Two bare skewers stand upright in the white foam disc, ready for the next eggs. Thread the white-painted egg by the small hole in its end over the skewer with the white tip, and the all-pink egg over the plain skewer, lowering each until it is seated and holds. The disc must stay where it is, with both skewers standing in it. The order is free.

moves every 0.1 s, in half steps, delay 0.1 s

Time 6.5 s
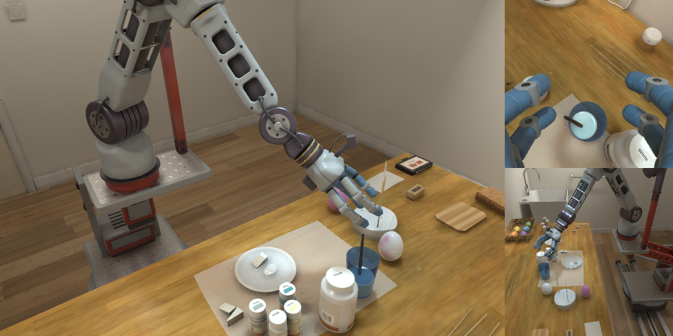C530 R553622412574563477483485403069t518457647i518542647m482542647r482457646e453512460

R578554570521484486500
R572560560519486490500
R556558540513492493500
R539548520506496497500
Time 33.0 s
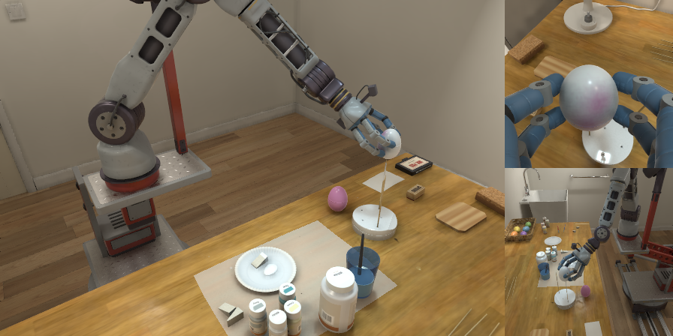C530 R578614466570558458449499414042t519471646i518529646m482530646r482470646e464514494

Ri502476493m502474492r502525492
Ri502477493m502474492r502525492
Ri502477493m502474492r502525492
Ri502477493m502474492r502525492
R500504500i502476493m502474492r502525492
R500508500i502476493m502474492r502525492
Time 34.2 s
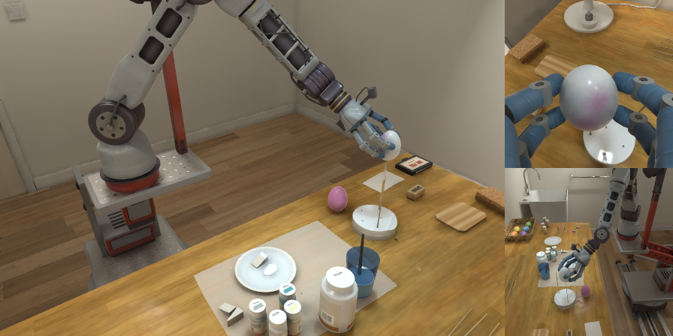C530 R578615466570559459449500414042t519471646i518529646m482530646r482470646e464514493

R500492500i502477493m502474492r502525492
R501494498498500499500i502477493m502474492r502525492
Ri502477493m502474492r502525492
Ri502476493m502474492r502525492
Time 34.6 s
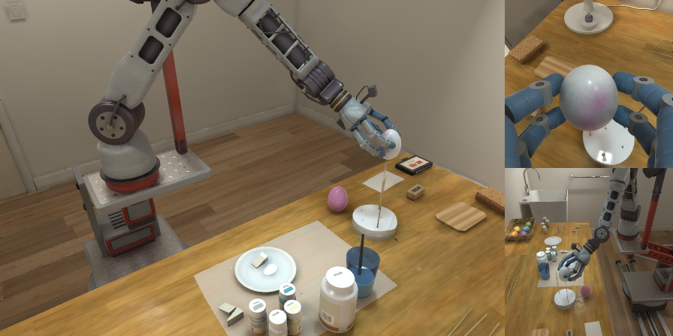C530 R578614466570558458449500414042t519471646i518529646m482530646r482470646e464514493

Ri502476493m502474492r502525492
Ri502477493m502474492r502525492
Ri502477493m502474492r502525492
Ri502477493m502474492r502525492
R499502502i502476493m502474492r502525492
Ri502476493m502474492r502525492
Ri502477493m502474492r502525492
Ri502477493m502474492r502525492
Ri502477493m502474492r502525492
Ri502477493m502474492r502525492
Ri502476493m502474492r502525492
R500504500i502476493m502474492r502525492
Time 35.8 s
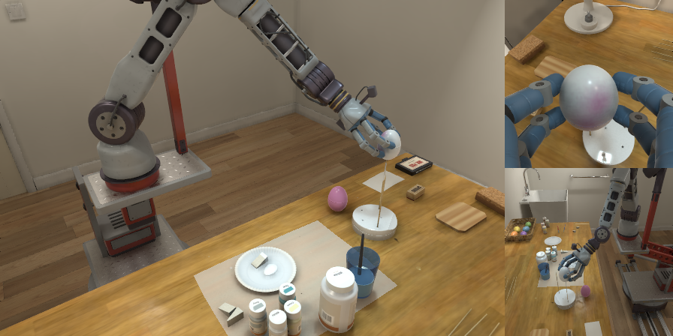C530 R578615466570558458449500414042t519471646i518529646m482530646r482470646e464514494

R500508500i502477493m502474492r502525492
Ri502477493m502474492r502525492
Ri502476493m502474492r502525492
Ri502476493m502474492r502525492
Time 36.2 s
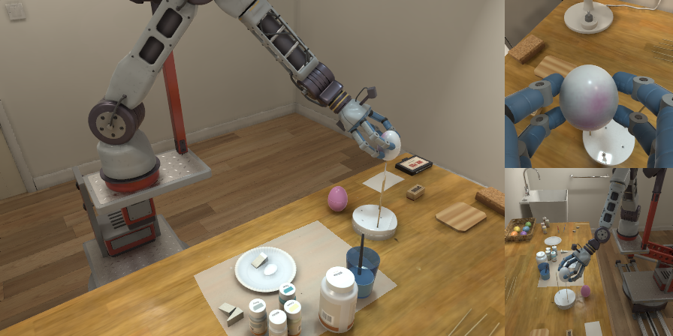C530 R578615467570558458449500414042t519471646i518529646m482530646r482470646e465514494

Ri502476493m502474492r502525492
Ri502476493m502474492r502525492
R500498500i502476493m502474492r502525492
R500492500i502476493m502474492r502525492
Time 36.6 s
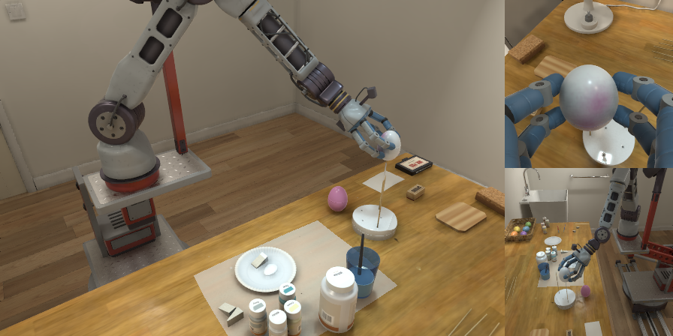C530 R578615467570558458449500414042t519471646i518529646m482530646r482470646e464514494

R500494500498500499500i502477493m502474492r502525492
R500498500499500497500i502477493m502474492r502525492
Ri502477493m502474492r502525492
Ri502477493m502474492r502525492
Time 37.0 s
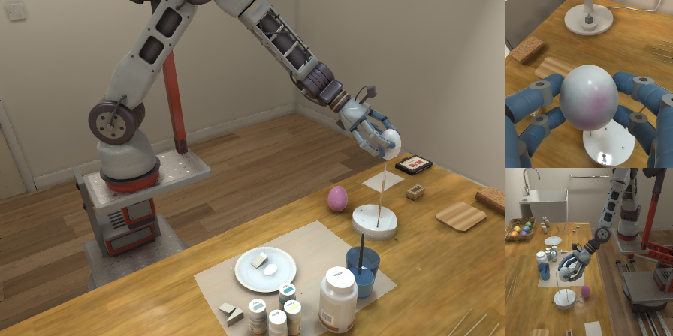C530 R578614467571557458449500414042t519471646i518529646m482530646r482470646e464514494

Ri502477493m502474492r502525492
Ri502477493m502474492r502525492
R500502500i502477493m502474492r502525492
R500506500i502477493m502474492r502525492
R500508500i502477493m502474492r502525492
R500506500i502477493m502474492r502525492
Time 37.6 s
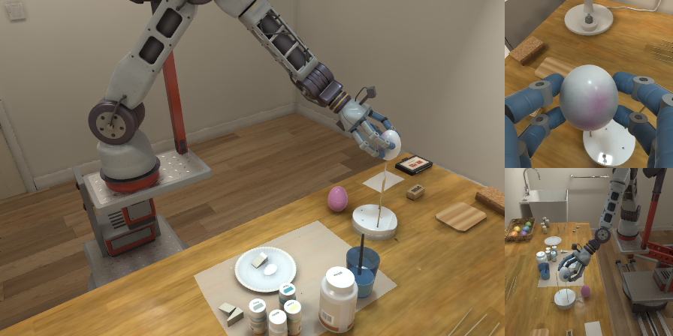C530 R578615467571557458449500414042t519471646i518529646m482530646r482470646e465514494

Ri502476493m502474492r502525492
Ri502476493m502474492r502525492
Ri502476493m502474492r502525492
Ri502477493m502474492r502525492
R500498500i502477493m502474492r502525492
R500492500i502476493m502474492r502525492
R500494500498500499500i502477493m502474491r502525492
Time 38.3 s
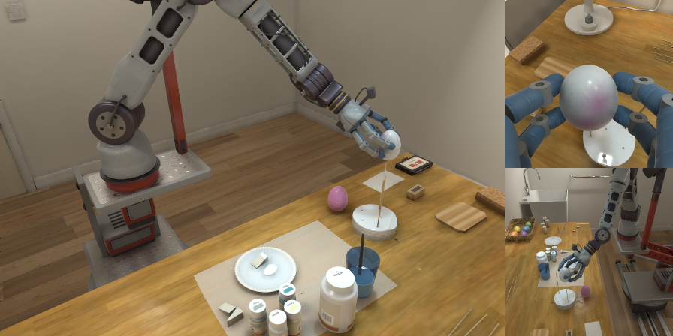C530 R578615467571557458449500414042t519471646i518529646m482530646r482470646e464514494

Ri502477493m502474491r502525492
Ri502477493m502474492r502525492
Ri502477493m502474492r502525492
Ri502477493m502474492r502525492
Ri502477493m502474491r502525492
Ri502477493m502474491r502525492
Ri502477493m502474492r502525492
R500500500502500501500i502477493m502474492r502525492
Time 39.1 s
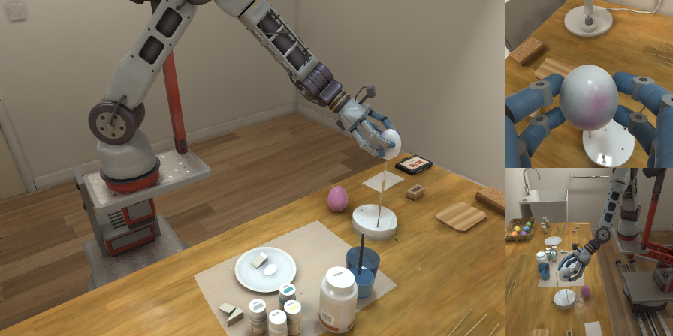C530 R578614467571556458449499414042t519471646i518529646m482530646r482470646e464514494

Ri502477493m502474492r502525492
R501502498502500501500i502477493m502474491r502525492
Ri502477493m502474491r502525492
R500500500i502477493m502474492r502525492
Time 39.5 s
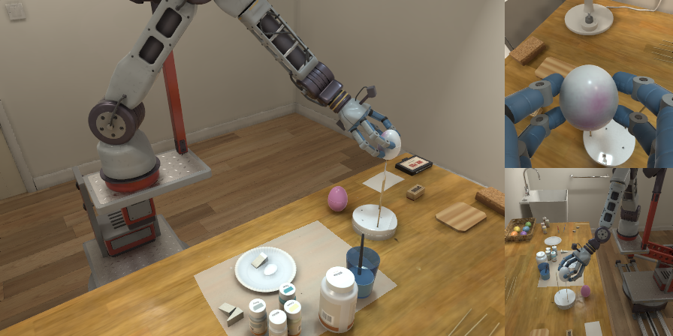C530 R578615466570558458449500414042t519471646i518529646m482530646r482470646e464514494

Ri502477493m502474492r502525492
Ri502477493m502474492r502525492
Ri502477493m502474491r502525492
R500504500i502477493m502474491r502525492
R500508500i502477493m502474492r502525492
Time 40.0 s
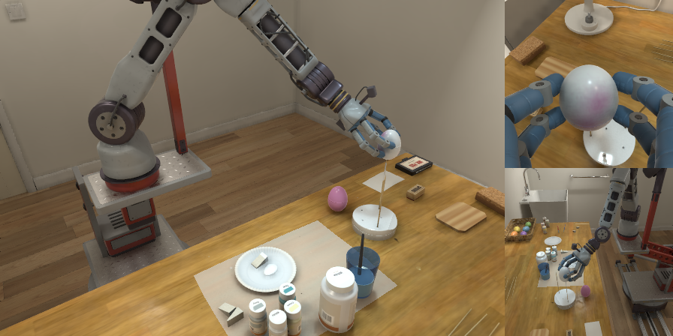C530 R578615467570557458449500414042t519471646i518529646m482530646r482470646e464514494

Ri502477493m502474492r502525492
Ri502476493m502474492r502525492
Ri502476493m502474491r502525492
Ri502476493m502474491r502525492
Ri502477493m502474492r502525492
R500498500i502477493m502474492r502525492
R500492500i502477493m502474492r502525492
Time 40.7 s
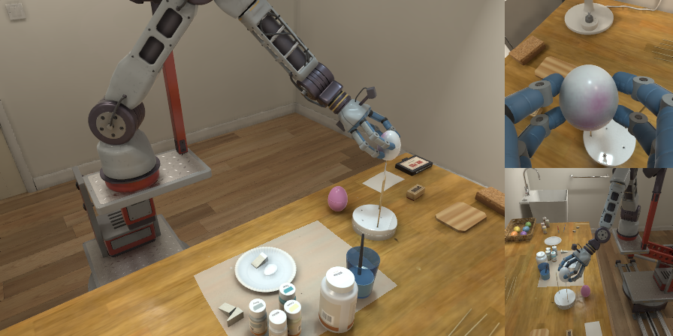C530 R578615467570558458449500414042t519471646i518529646m482530646r482470646e464514494

Ri502477493m502474492r502525492
R500498500502500501500i502477493m502474492r502525492
Ri502477493m502474492r502525492
Ri502477493m502474492r502525492
